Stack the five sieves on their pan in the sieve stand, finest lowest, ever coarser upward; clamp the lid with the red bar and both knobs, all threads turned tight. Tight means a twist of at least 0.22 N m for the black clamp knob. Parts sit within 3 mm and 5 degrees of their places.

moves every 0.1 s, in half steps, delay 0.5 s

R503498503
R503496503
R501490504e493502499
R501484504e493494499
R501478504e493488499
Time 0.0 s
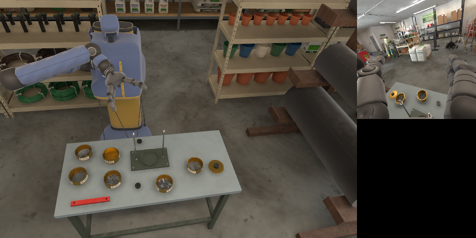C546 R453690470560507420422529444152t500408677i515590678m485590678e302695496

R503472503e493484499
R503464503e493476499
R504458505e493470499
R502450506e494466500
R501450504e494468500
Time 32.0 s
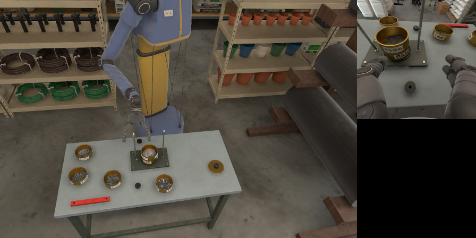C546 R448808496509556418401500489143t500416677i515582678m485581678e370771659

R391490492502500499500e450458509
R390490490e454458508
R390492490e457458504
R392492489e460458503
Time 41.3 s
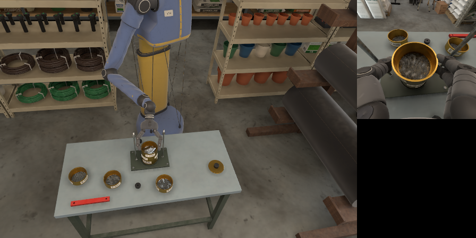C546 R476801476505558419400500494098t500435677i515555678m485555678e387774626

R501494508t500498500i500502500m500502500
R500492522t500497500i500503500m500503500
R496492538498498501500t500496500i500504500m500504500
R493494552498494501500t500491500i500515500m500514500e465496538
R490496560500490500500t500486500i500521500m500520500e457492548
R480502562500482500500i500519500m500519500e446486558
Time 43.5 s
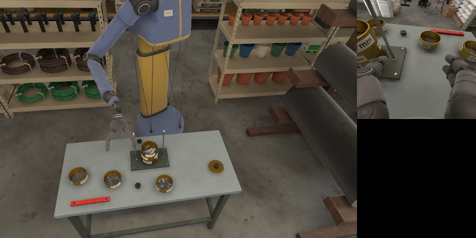C546 R428807474518555419402500479142t500417677i515581679m485582678e353755638

R502506445e531502449
R504512466e527504465
R504512483e520506479
R502506495e513504488
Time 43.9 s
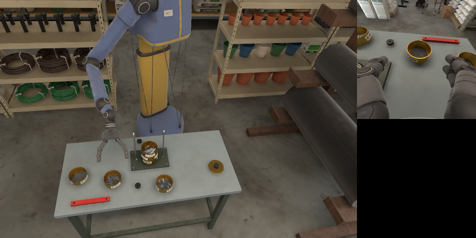C546 R422807452517555418402500480142t500417677i515581679m485582678e359754622

Re506502493
hold
hold
hold
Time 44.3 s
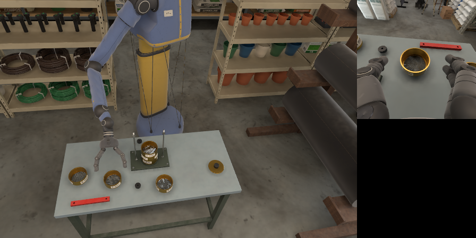C546 R422810441516555418402500480142t500417677i515581679m485582678e364754614

R503516492t500508500i500493500m500493500
R505536481t500512500i500489500m500489500
R505546474t500511500i500489500m500489500
R504542473t500507500i500490500m500490500e535508469
R505536481t500504500i500489500m500489500e528504474
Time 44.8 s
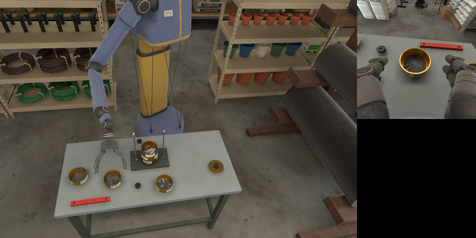C546 R423810440516555418402500480142t500417677i515581679m485582678e364755614

R503522490t500504500i500489500m500489500
R501508497t500506500i500489500m500489500
Rt500508500i500490500m500490500
Rt500506500i500496500m500496500
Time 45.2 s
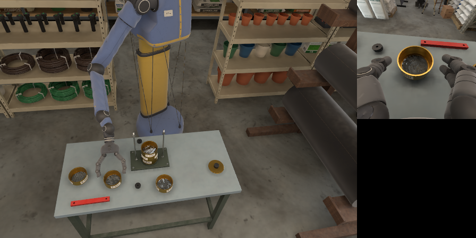C546 R424819435516555418402500480120t500428677i515571679m485571678e371757609

Rt500498500i500500499m500501500
Rt500504501i500496500m500496500
Rt500511501i500490500m500490500
Rt500517500i500487500m500487499
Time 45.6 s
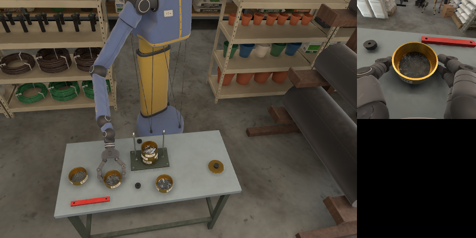C546 R424824432516555418402499480102t500434677i515558679m485558678e373758607

hold
R501492504t500519499i500484499m500485499
R502476510
R499458520
R500446543
R503442568500502500500e456492546
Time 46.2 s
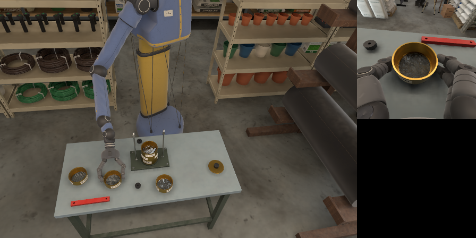C546 R424824432516555418402500480098t500435677i515557678m485555678e373758607

R506446586e451492561
R509454593e456496567
R513460596497502499500e461498569
R515462597e465498570
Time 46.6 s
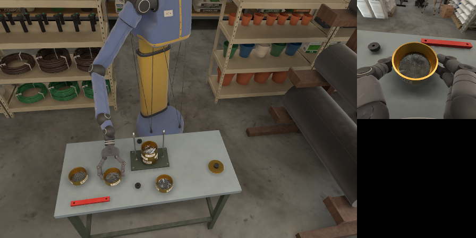C546 R424817437516555418402499481098t500436676i515557678m485555678e369757612

R522464597500502500500e471498568
R526460593e478498563
R534456590e481498555
R542452584e487502548
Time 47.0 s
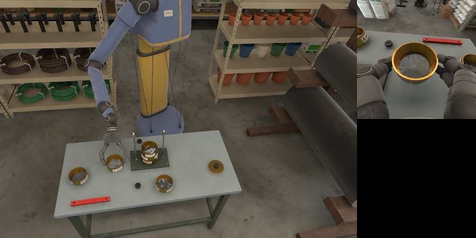C546 R426807457515555418402500482098t500436676i515557678m485555678e358756627

R554448575498502501500e496506534
R565446565e507510519
R576446549500502500500e522518502
R586452537500504500500e535526484
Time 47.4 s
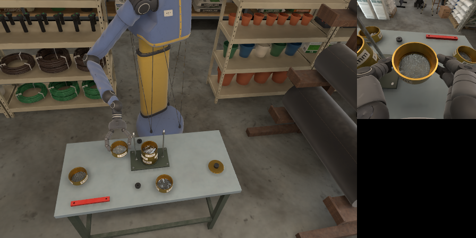C546 R431799477514555418401500483098t500436676i515557678m485555678e352755642

R595462516500506500500e550534463
R596476498500506500500e561536448
R589490480498506501500e563530436
R579502471497508499500e561524432
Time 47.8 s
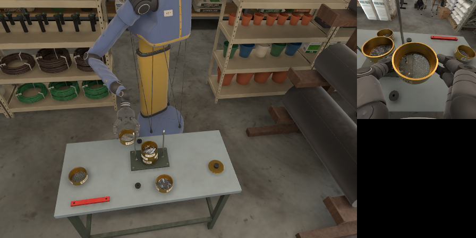C546 R444788492513555417401500485098t500436676i515557678m485555678e354758647

R561508465499506498500e555518439
R547510462500504500500
R532510466500504500500
R520510470
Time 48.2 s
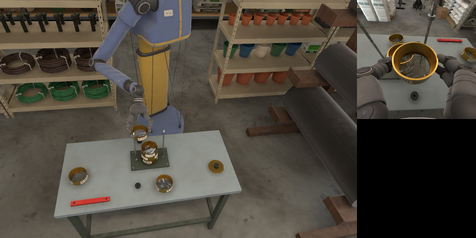C546 R464783491509555417401499489098t500436676i515557678m485555678e366765635

R511508478
R506504487
R502500495
R500496500
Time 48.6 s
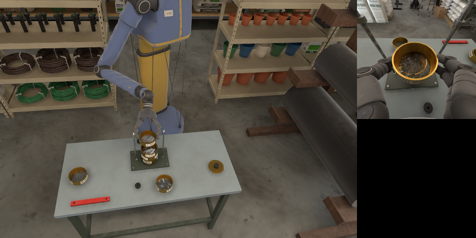C546 R475786482505555417400500494098t500436676i515557678m485555678e377768623

Re497496499
hold
hold
hold
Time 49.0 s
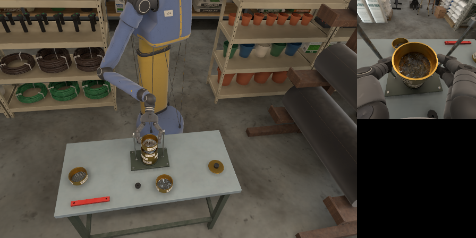C546 R476788478505555417400500494098t500436676i515557678m485555678e380769622

R502500499
R500504494
R499506492
R501504493
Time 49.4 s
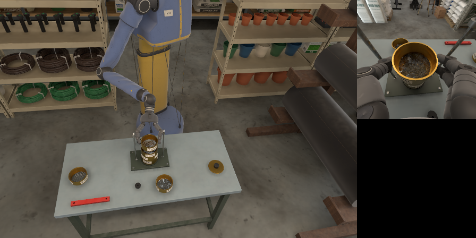C546 R476788478505555417400500494098t500436676i515557678m485555678e380768621

R501504497
R500506500
R501508502
R501508504
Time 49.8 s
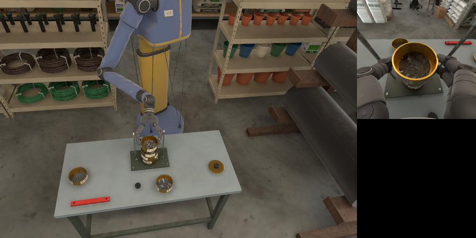C546 R476789477505555417400500494098t500436676i515557678m485555678e381769621

R501506504
R501504502
hold
hold
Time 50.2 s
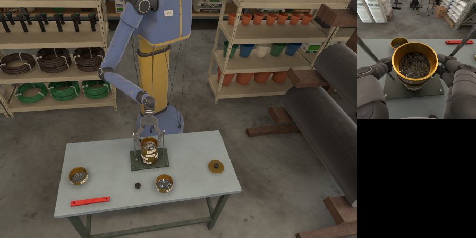C546 R476791476505555417400500494098t500436676i515557678m485555678e382769621

Rt500509501i500492500m500492500
R501498504t500501500i500500501m500500501
Rt500499500i500502500m500502500
R501496508t500498500i500503500m500503500
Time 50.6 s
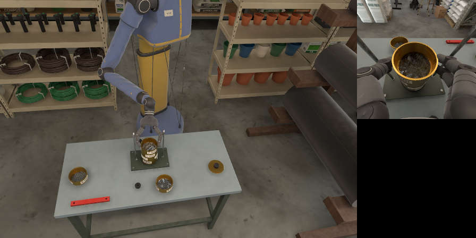C546 R476792476505555416400500494098t500436676i515557678m485555678e382770622

R500490522t500496500i500503500m500503500e487496505
R499482535t500493500i500508500m500509500
R500472539498498501500t500488500i500516500m500517500
R506460536498496501500t500486500i500519499m500520499
R514442535500492500500t500494500i500515499m500515499e487496510
R522426532500490500500t500495500m500508499e494498507
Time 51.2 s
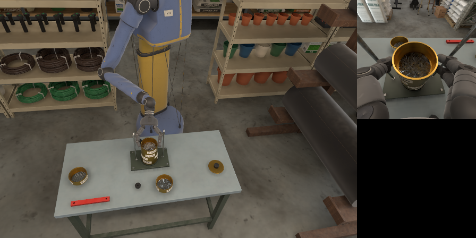C546 R476792477505555417400500494104t500433676i515560678m485558679e381769622

R528410521500490500500i500503500e513508501
R533402508500490500500e540522497
R538402493500492500500m500501500
R543406478500494500500
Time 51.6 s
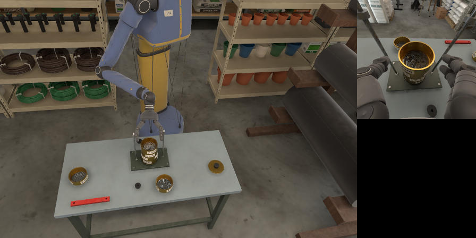C546 R477784485508555417400500490137t500419677i515578678m485578678e376768624

R549416461500498500500
R551428445500504500500t500501500e578502426
R552444430499508498500e545468396
R550462420499512498500e527448386
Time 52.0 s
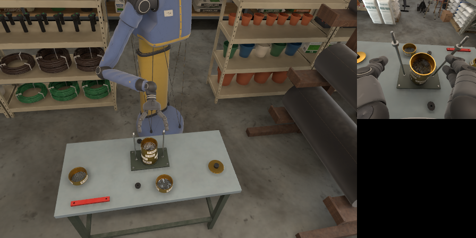C546 R484764487514555417401500483142t500416676i515582678m485581678e382770622

R549478413498514501500e524436383
R549494412498516501500e526432388
R543512414499518498500e533432399
R539528415499520498500e544442411
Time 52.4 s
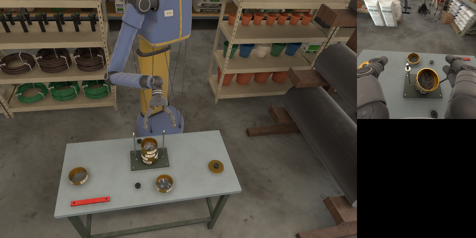C546 R495749475512555417401500486142t500417676i515582678m485582678e397769605

R534548424500522500500e553454429
R530564434500520500500e560468446
R519578451499518498500e553482466
R511592468499518498500
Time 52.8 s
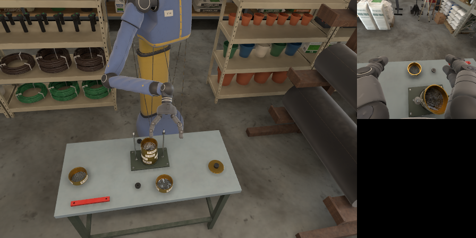C546 R505749454501554416400500499142t500417676i515582678m485582678e401751578

R505600485500514500500
R499604498500512500500
R493604505500512500500e532520509
R493602509500510500500
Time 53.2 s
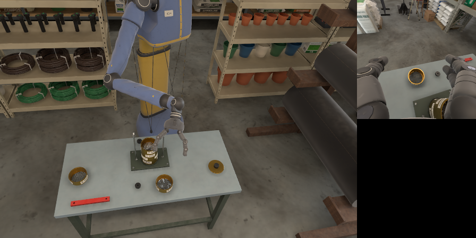C546 R510762438487554417401500515142t500417676i515582678m485582678e411741564

R489592511500508500500
R489582511500506500500
R491566510e521524515
R491554506498502501500e518518512
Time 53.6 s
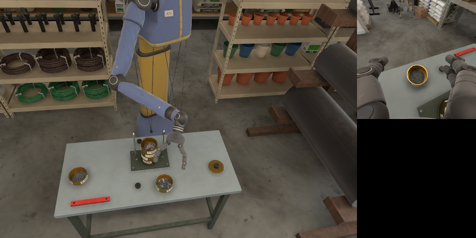C546 R510785436478554419403500526142t500417676i515582678m485582678e419743563

R494536502e517516510
R498524501e516514509
R498510501
hold
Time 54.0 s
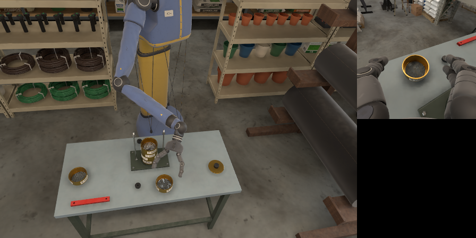C546 R507804437474554420405500530142t500417676i515582678m485582678e423747566

hold
hold
hold
R500514494t500508500i500492500m500491500
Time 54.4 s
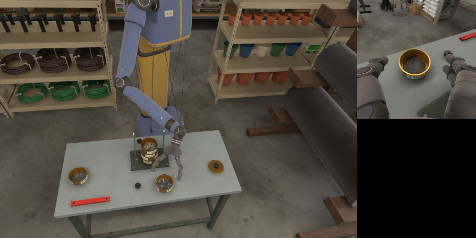C546 R506811436474553420405500531142t500417676i515582678m485582678e425749567

R496534484t500512500i500488500m500488500e536522516
R494544481i500488500m500488500e546528523
R494544481500500500500t500507500i500488500m500488500
R494534485t500504500i500488500m500488500
R496520491t500505500i500488500m500488500
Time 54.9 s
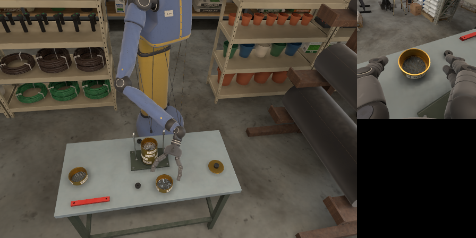C546 R506812435474553420405500531138t500419677i515580678m485580678e426750567

R499508496t500506500i500489500m500489500
Rt500508500i500495500m500495500
Rt500498500i500499500m500499500
Rt500503501i500495500m500496500
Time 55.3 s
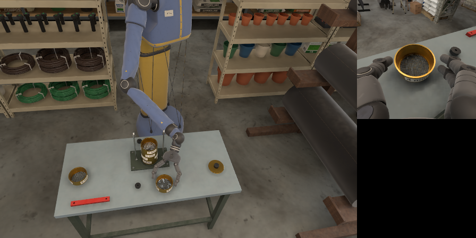C546 R505822431473554420405500531110t500431677i515564678m485564678e434754571

Rt500510501i500490500m500490500
Rt500517501i500487500m500487500
hold
Rt500520499i500484499m500484499
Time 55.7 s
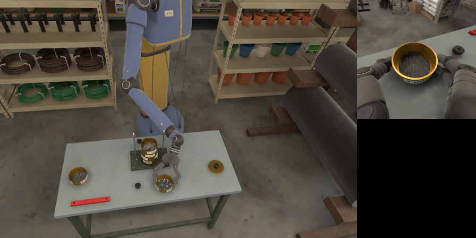C546 R504823430474553420405500531100t500434677i515557678m485557678e435754571

R501492502
R503472501
R506446498500498500500
R514422492500496500500e485484484
R521406487500492500500e483478479
R525394486500490500500e482478481
R524390490500488500500e481480486
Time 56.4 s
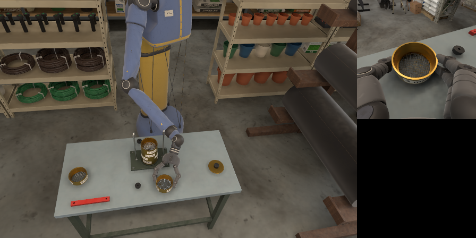C546 R505823430474553420405500531097t500435677i515555678m485555678e434754571

R519388499500486500500e474484489
R511384506500486500500e467488494
R500388522498486501500e458494504
R488392535497488499500e449498512
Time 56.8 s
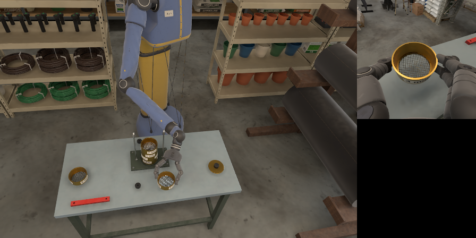C546 R508806427477554419404500527097t500435676i515555678m485555678e429750567

R474404549499488498500e440504522
R465412559500490500500
R454422568500492500500
R450432574500492500500
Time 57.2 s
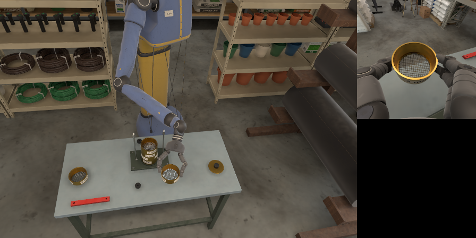C546 R511782427485554417401499517097t500435676i515555678m485555678e420746565

R446440580498494501500
R445448582498494501500e435520554
R441454584501494502500e442526564
R438464587501496502500e451534576
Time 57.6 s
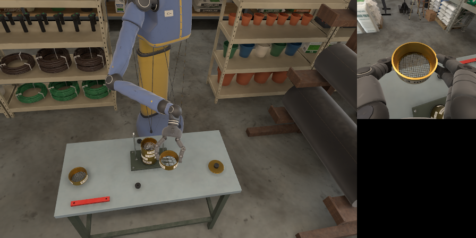C546 R506762439493554416400500509097t500435676i515555678m485555678e405747571

R440474587500496500500e455538582
R441488588500496500500e458540588
R445502582e457532586
R454522574500498500500e455520581
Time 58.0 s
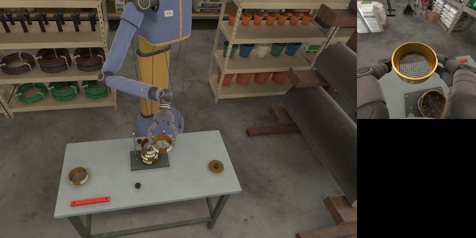C546 R493750456498553416400500503097t500435676i515555678m485555678e390752584

R467546558501496502500e438494561
R480564540499496503500e431474538
R492580523e447472517
R503586507500498500500e471482507
